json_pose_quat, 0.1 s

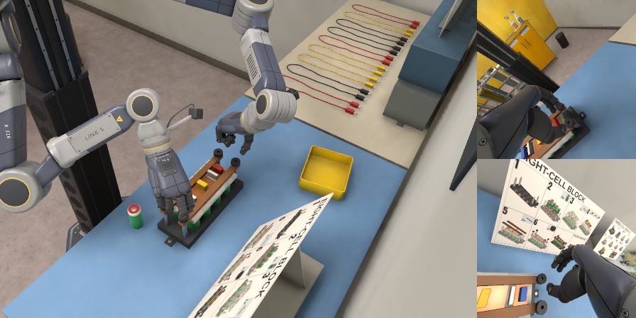R 456 -128 165, 0 1 -100, 88 -47 0, 30, tips 15 24 124, 24 70 125, 6 70 125, -10 40 66, -22 39 60. L 459 101 165, 0 0 -100, 98 -18 1, 30, tips 15 -24 124, 24 -70 125, 6 -70 125, -10 -40 66, -22 -39 60. Base. Camera 830 -519 889, -34 59 -73, 83 55 5
{"right": {"position": [0.456, -0.128, 0.165], "rotation": [0.002, -0.858, -0.514, -0.002], "gripper": 0.030, "thumb": [0.015, 0.024, 0.124], "index": [0.024, 0.070, 0.125], "middle": [0.006, 0.070, 0.125], "ring": [-0.010, 0.040, 0.066], "little": [-0.022, 0.039, 0.060]}, "left": {"position": [0.459, 0.101, 0.165], "rotation": [0.003, 0.769, 0.640, 0.000], "gripper": 0.030, "thumb": [0.015, -0.024, 0.124], "index": [0.024, -0.070, 0.125], "middle": [0.006, -0.070, 0.125], "ring": [-0.010, -0.040, 0.066], "little": [-0.022, -0.039, 0.060]}, "base": [0.000, 0.000, 0.000]}

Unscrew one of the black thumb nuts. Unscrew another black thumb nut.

{"right": {"position": [0.458, -0.125, 0.157], "rotation": [-0.002, -0.905, -0.426, 0.000], "gripper": 0.031, "thumb": [0.015, 0.024, 0.125], "little": [-0.021, 0.039, 0.060]}, "left": {"position": [0.461, 0.098, 0.157], "rotation": [0.003, 0.820, 0.572, 0.000], "gripper": 0.031, "thumb": [0.015, -0.024, 0.125], "little": [-0.021, -0.039, 0.060]}}
